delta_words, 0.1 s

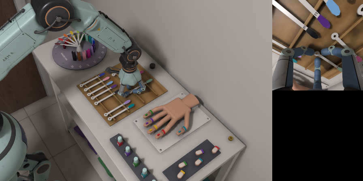R -21 1013 830, 1 100 1, 68 -1 73, 21, tips 0 -19 133, 17 9 133, -16 9 133. Base. Camera 1829, 0 77 64, 100 0 0

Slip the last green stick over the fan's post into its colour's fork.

R right 0 close 2t500503500i497498500m502499500 B500500500
